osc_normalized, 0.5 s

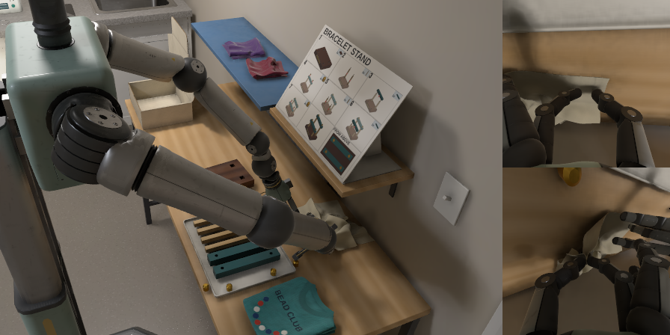R 675 -112 67, 40 56 -73, -36 82 43, 0, tips 0 -9 144, 23 77 145, 0 8 145, -23 77 145. L 660 71 26, 40 -8 -91, 12 99 -4, 14, tips 0 17 145, 23 -103 129, 0 -15 147, -23 -102 130. Base. Camera 58 -930 1113, 33 72 -61, 92 -39 3

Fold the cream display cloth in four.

[0.002, 0.022, -0.004, 0.046, -0.009, 0.000, 1.00, 0.000, 0.000, 0.000, 0.000, 0.000, 0.000, 0.000, 0.000, 0.000, 0.000, 0.000, 0.000, -0.001, 0.006, -0.001, 0.000, 0.000, 0.000, 0.41, 0.000, 0.069, 0.001, 0.000, 0.000, 0.000, 0.000, -0.071, -0.002, 0.000, 0.000, 0.000, 0.000, 0.000, 0.000]
